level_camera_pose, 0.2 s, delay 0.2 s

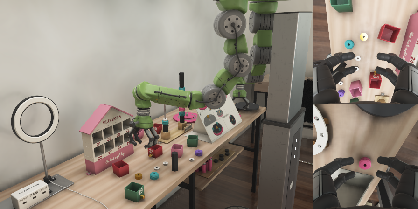R 555 620 1837, -3 100 -7, 94 0 -34, 49, tips 18 -32 131, 18 33 131, -18 32 131, -18 -33 131. L -86 543 1138, -6 99 -9, -82 0 58, 46, tips 18 31 131, 18 -31 130, -18 -31 131, -18 31 131. Base. Camera 674, -1 29 96, 100 4 0
R639655709497600493594500466049t500500500i500500500m500500500r500500500 L478636535494599491418500558046t500500500i500500500m500500500r500500500 B500500500

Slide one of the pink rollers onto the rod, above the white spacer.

R638657709497600493594500466049i500500501 Lt500500499m500500499
